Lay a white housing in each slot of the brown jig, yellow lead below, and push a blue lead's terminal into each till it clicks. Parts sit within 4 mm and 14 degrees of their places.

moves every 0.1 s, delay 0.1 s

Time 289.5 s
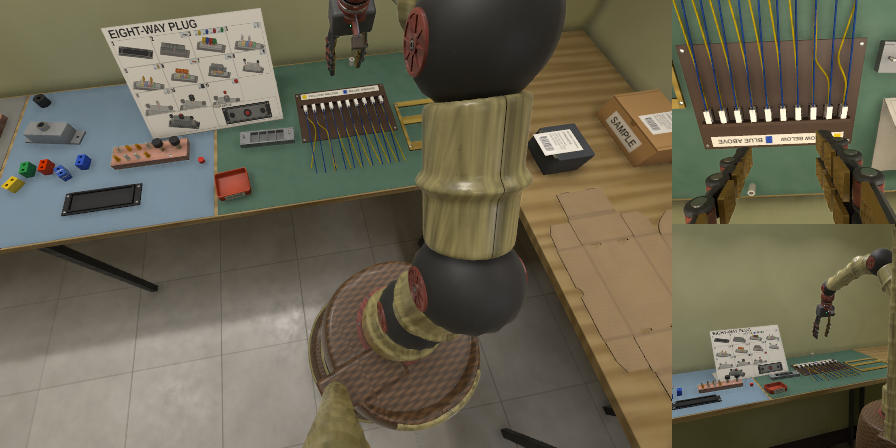C565 R509632426495595530401500483061e528539305

hold
hold
Re500508500
hold
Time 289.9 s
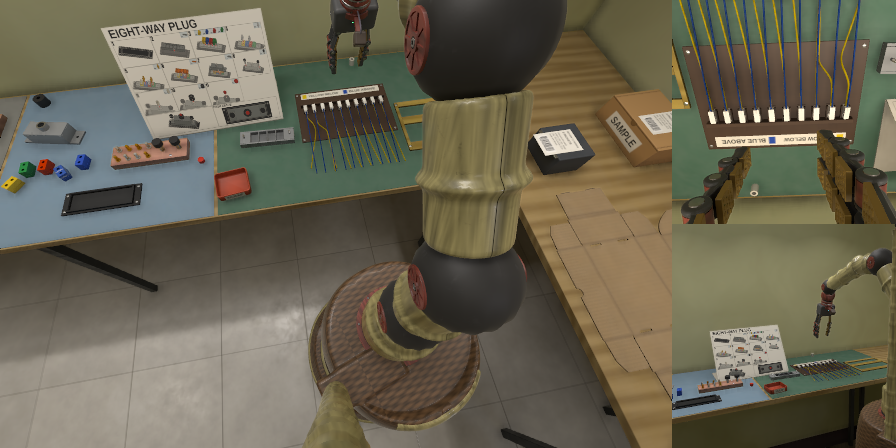C565 R509632426495596529401500483060e529539305

hold
hold
hold
hold
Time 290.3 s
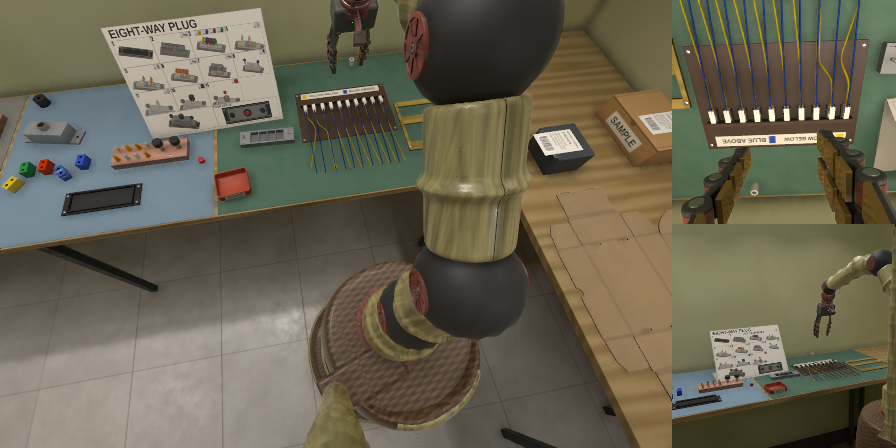C565 R509632426495596529401500483060e529540305

Re500505501
hold
hold
R500498499
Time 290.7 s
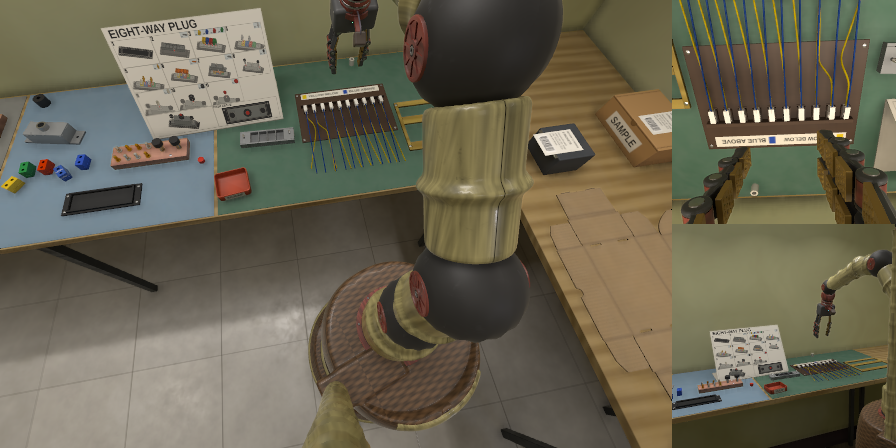C565 R509632426495596529401500483060e529540305

hold
hold
hold
hold
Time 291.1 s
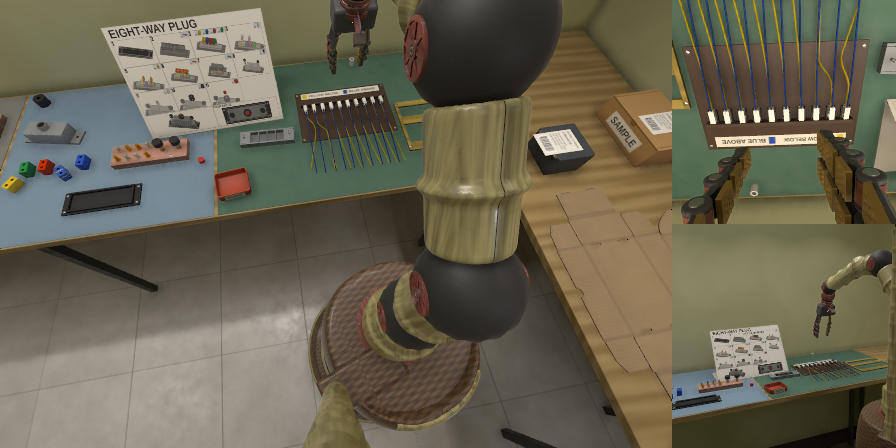C565 R509632426495596529401500483060e529540305

hold
hold
hold
hold
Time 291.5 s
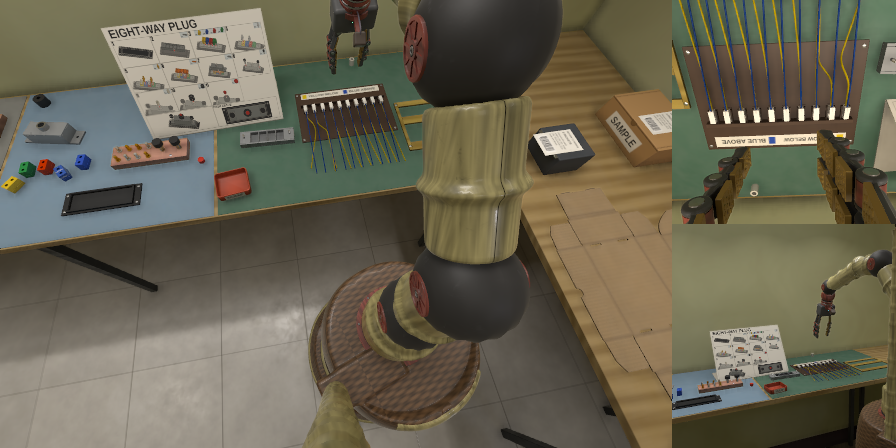C565 R509632426495596529401500483060e529540305

done
